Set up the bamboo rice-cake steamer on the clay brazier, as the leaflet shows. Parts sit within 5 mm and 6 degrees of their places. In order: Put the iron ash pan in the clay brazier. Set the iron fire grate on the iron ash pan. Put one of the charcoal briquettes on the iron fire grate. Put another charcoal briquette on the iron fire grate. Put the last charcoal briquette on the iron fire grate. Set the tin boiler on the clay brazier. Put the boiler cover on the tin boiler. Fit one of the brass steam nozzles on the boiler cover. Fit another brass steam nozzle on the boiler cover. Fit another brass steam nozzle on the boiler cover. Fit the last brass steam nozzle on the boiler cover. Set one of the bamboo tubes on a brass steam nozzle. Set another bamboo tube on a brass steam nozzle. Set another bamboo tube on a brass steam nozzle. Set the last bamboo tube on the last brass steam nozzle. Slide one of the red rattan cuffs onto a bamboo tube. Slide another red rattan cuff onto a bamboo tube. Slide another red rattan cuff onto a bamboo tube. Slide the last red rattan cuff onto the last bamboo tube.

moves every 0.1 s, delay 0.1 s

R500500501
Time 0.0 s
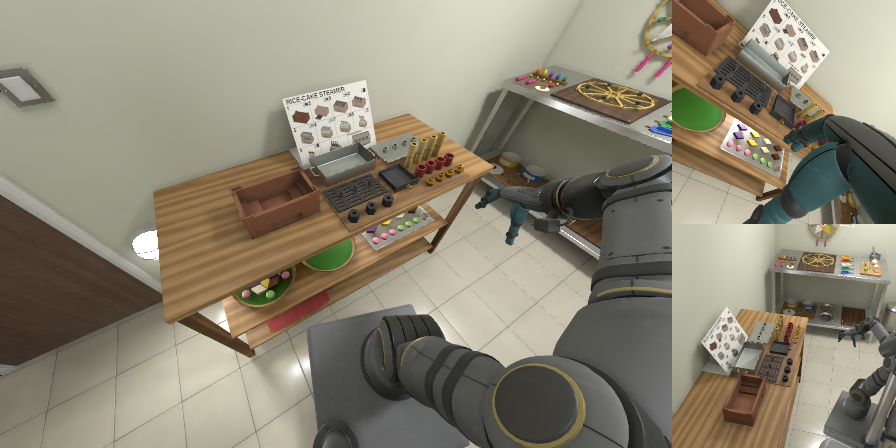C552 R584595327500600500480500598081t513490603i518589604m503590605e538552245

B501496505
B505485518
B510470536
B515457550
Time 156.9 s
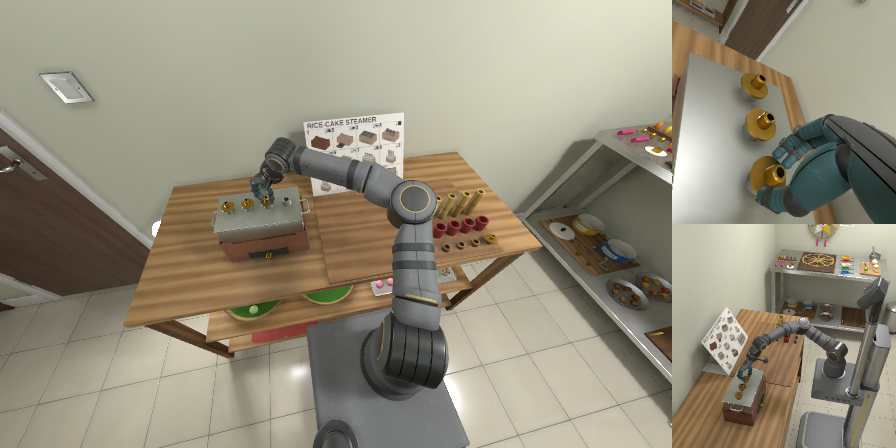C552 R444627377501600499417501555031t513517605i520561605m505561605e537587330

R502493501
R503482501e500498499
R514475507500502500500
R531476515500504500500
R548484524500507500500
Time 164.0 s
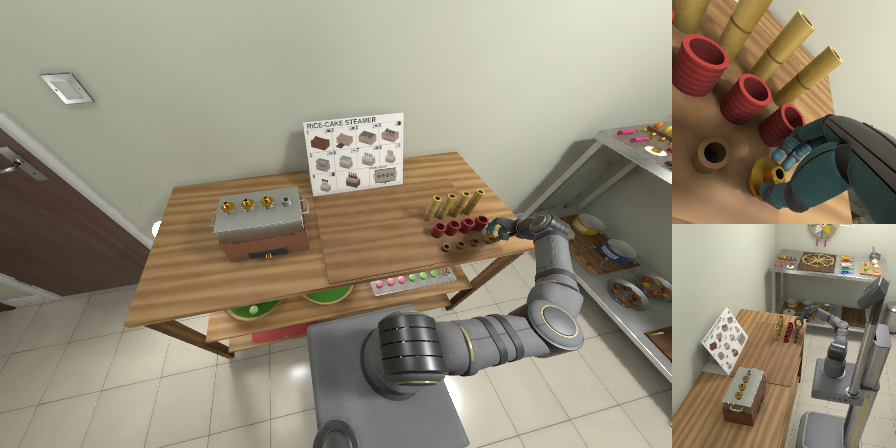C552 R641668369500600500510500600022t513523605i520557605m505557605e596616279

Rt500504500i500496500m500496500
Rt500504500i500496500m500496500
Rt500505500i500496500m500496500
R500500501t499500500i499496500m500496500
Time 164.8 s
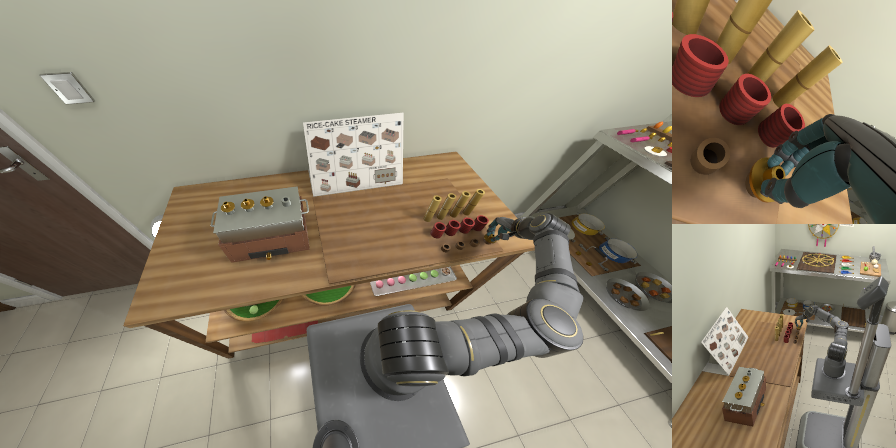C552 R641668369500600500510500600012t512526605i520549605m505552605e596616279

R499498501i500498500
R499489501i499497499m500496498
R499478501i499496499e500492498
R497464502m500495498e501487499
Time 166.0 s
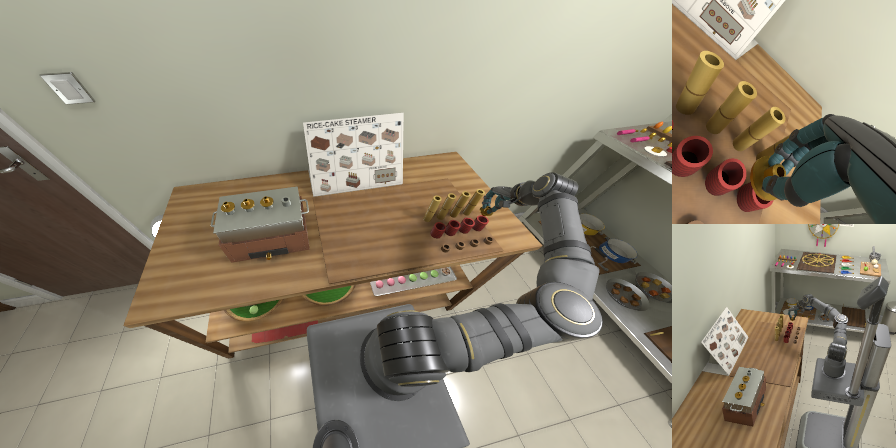C552 R625640379500600500500500600010t513529605i520550605m506552605e595603283

R440483538500489501500
R440487539500489500500
R439489538500489500500
R438490537500488500500e484496533
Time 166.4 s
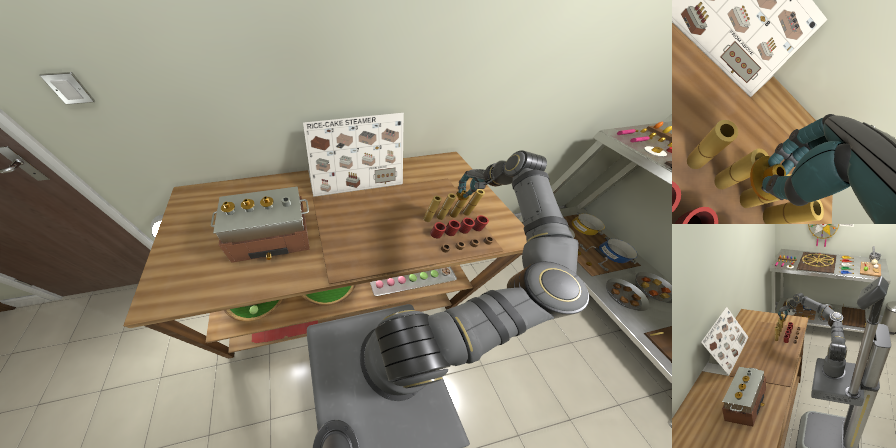C552 R606634392500600500487500599010t513529605i520550605m506552605e592599292

R436491534500488500500e483497533
R434491531500488500500e482497531
R433491527500488500500e482498527
R432491522500488500500
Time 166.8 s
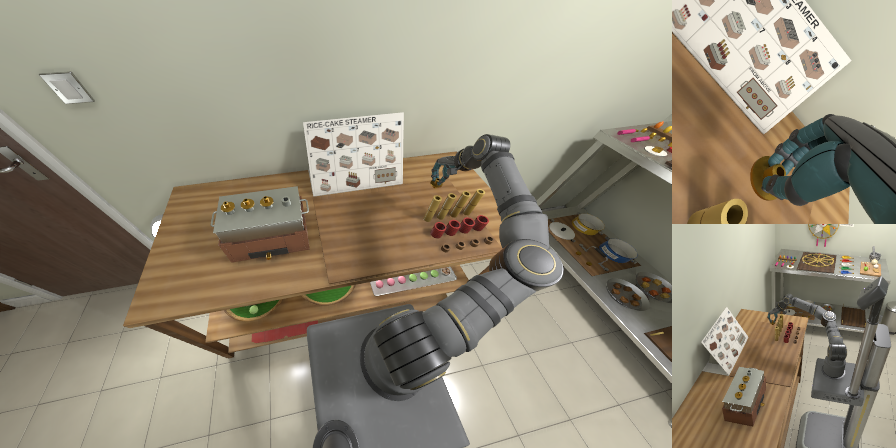C552 R585631403500600500474500596010t513529605i520550605m506552605e586597302

R431491517500488500500
R429491512500488500500
R428491507500488501500
R428491502500487501500e485496515
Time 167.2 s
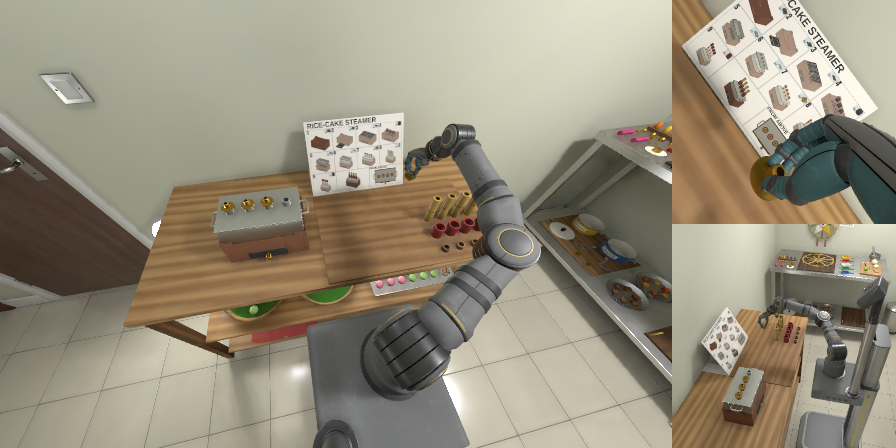C552 R563628410501600500461501592010t513529605i520550605m506552605e580596310

R429491498501487500500e485495515
R429491494501488500500e486496512
R429491490500488500500e485494511
R430491485500489501500e486493510
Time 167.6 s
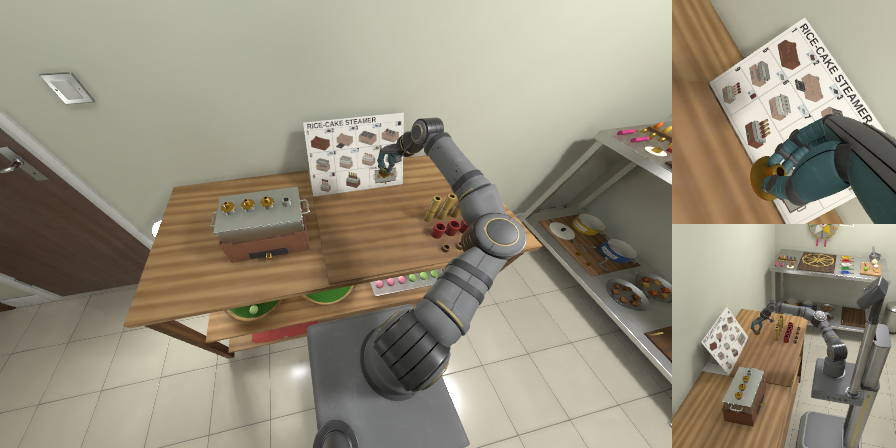C552 R539625410501600500448500585010t513529605i520550605m506552605e575594315

R430491481500489501500e486492509
R431492478500489500500e486491508
R433492475500489500500e485491508
R434492473500489500500e484490508
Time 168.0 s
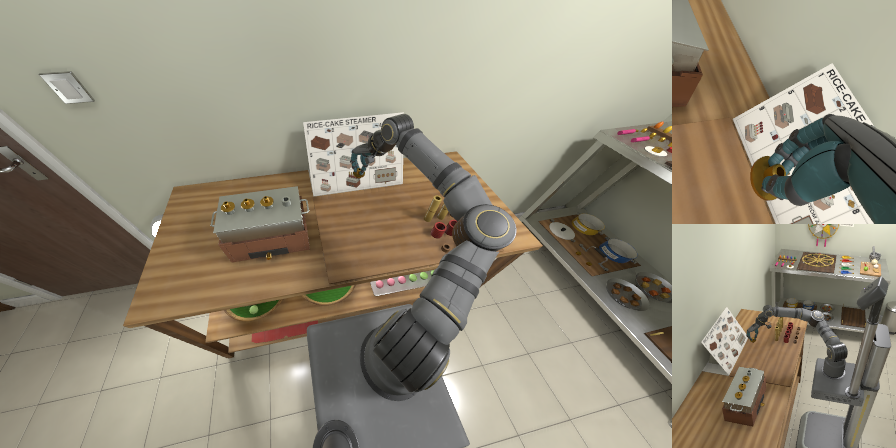C552 R516622405500600500438500578010t513529605i520550605m506552605e571591318

R434493472500489501500e482491509
R434492472500490501500e479491510
R434492472500490500500e476492511
R434492471500490500500
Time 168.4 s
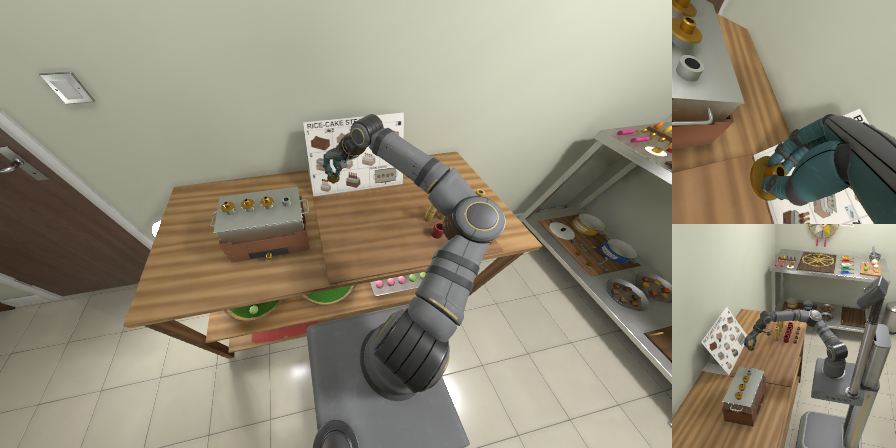C552 R494620396500600500429500570010t513529605i520550605m506552605e565588321

R435492471500489500500
R436493472499490501500
R440495474499490501500e467496512
R451500479500492500500e472500510
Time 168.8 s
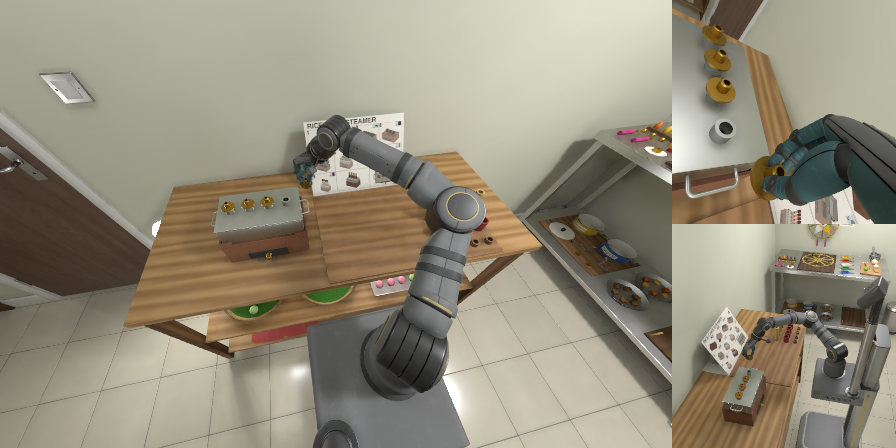C552 R473618387500600500421500561010t513529605i520550605m506552605e555585325

R464506484500494500500
R479506490
hold
R497501499
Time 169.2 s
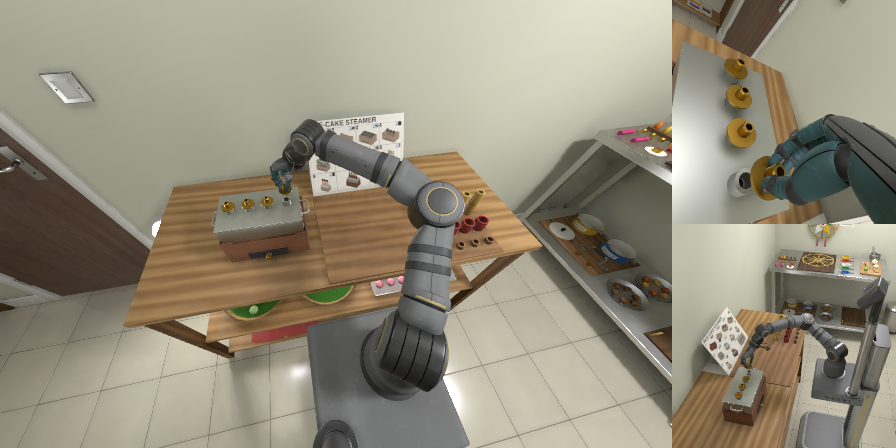C552 R459619381501600500417501555010t513529605i520550605m506552605e548585328

R500500500
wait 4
R502499500
hold
hold
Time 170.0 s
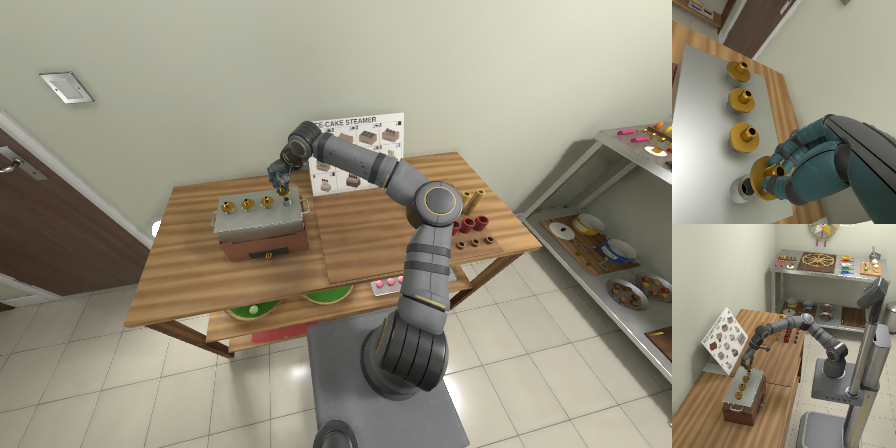C552 R458619380500600500416500555010t513529605i520550605m506552605e547585328

hold
hold
R502504499
R502509498499500499500
R502513498t500511496i499496499
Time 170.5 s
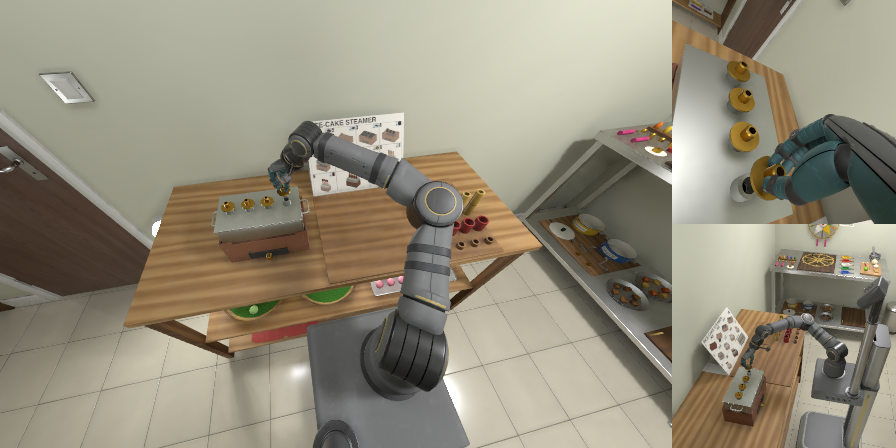C552 R458619380500600500416500555010t513529605i520550605m506552605e548585328

R501514499
R501516500
R501516500
R501512500
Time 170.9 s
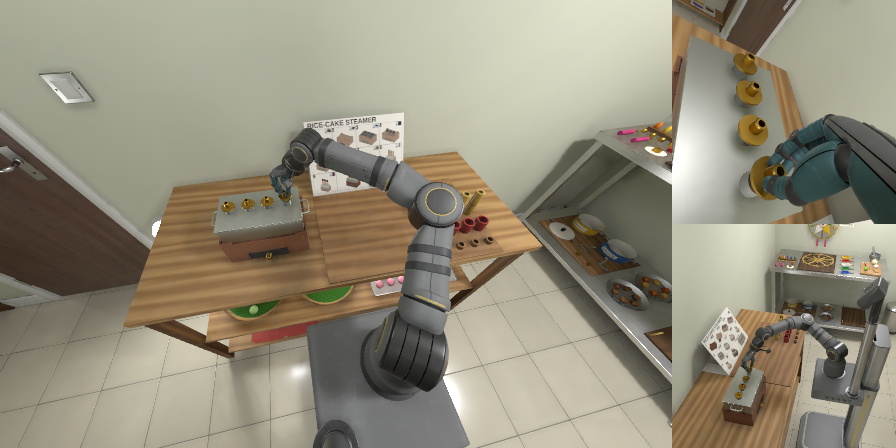C552 R459624380501600499416502555010t513529604i520551605m506552605e548586328

hold
hold
hold
hold
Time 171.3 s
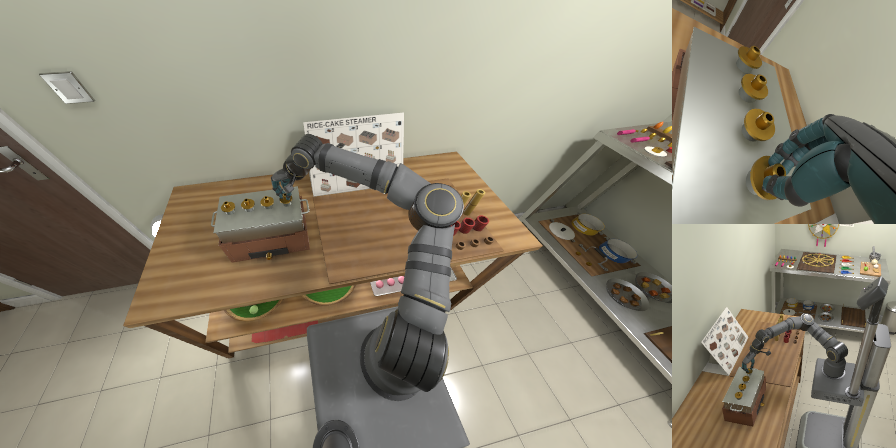C552 R459627380501600499416502555010t513529604i520551605m506552605e549587328

R500500500t500505498i500498499m500497499
Rt500501500i500500501m500499500
Rt500499500i500501500m500501500
Rt500499500i500502500m500502500
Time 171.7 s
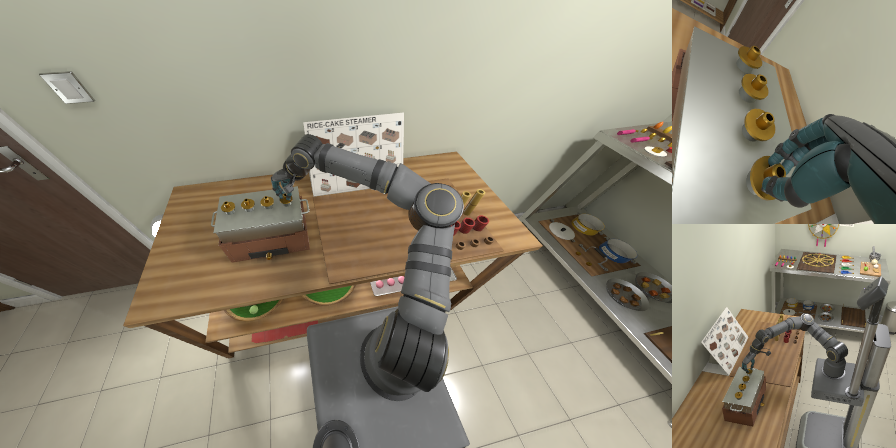C552 R459627380501600499416502555012t513528605i520552606m506552605e549587328

Rt500498500i500503500m500503500
Rt500498500i500503500m500503500
Rt500491500i500508500m500508500
Rt500491500
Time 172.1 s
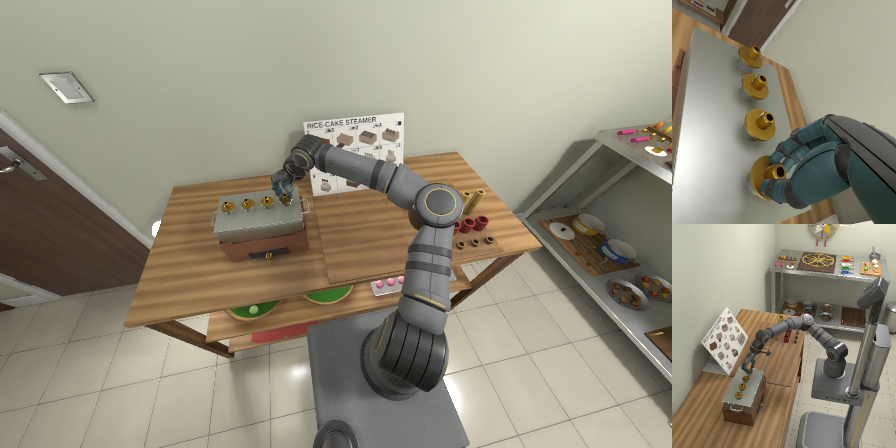C552 R459627380501600499416502555017t513526605i520555606m506555605e549587328

Ri500506500
hold
hold
hold
R502493500
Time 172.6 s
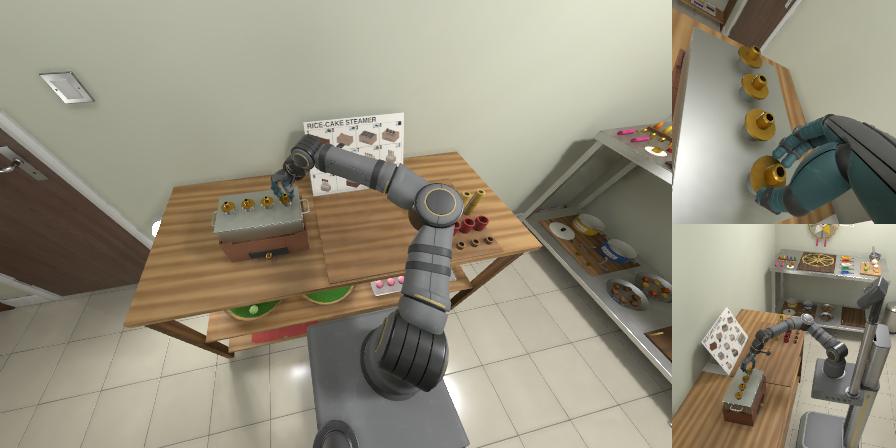C552 R459627380501600499416502555032t513517605i520561605m506562605e549587328

R503483501
R513476506500504500500e505494496
R530478514501509500500e515494492
R546486522502514501500e526494488
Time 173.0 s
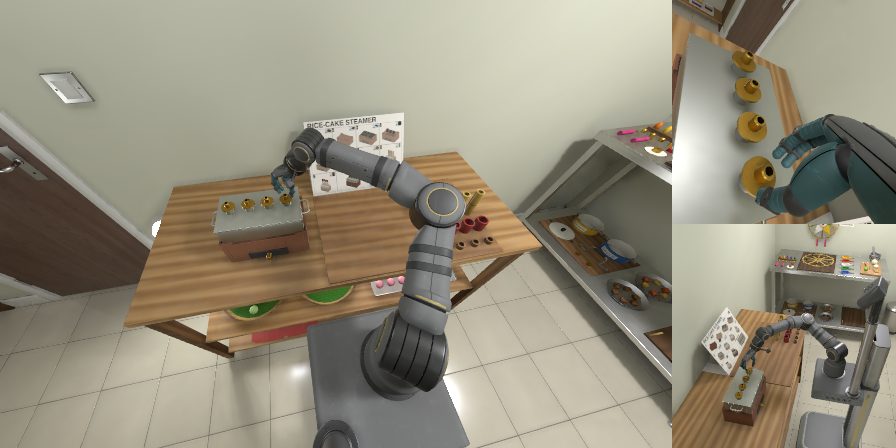C552 R461622381501600499418502557032t513517605i520562605m506562605e549586328

R557495526503517501500e532496485
R561502528503518501500
R563507528503518501500
R563509528503519501500
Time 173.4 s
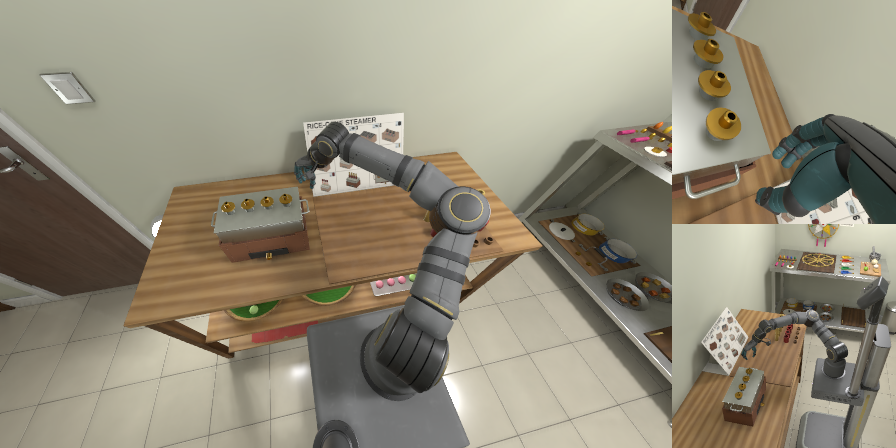C552 R479621389500600502429499571032t513517605i520562605m506562605e558584323

R564509528502519500500e526501483
R565509527502519500500e524503484
R565509524502519500500e522502484
R566510521503520501500e522500481
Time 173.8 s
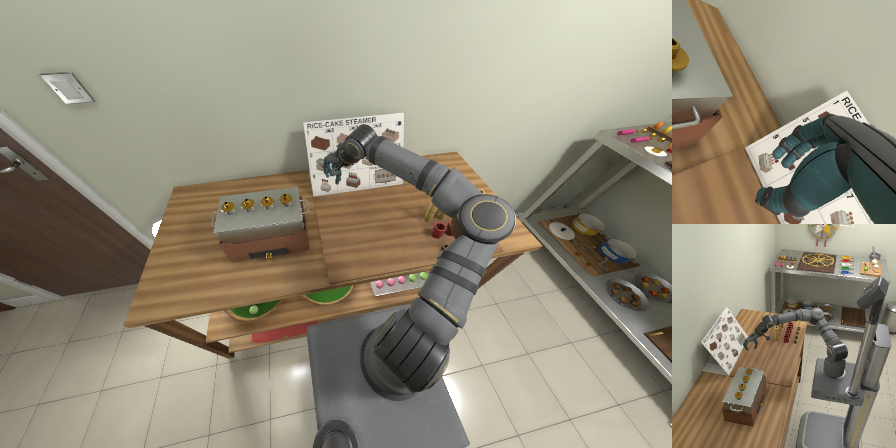C552 R500624398500600504446496584032t513517605i520562605m506562605e567584318

R567510518503520501500e521499480
R568510514503520501500e521499479
R568510511503520500500e519499478
R568510506503520500500e519499477
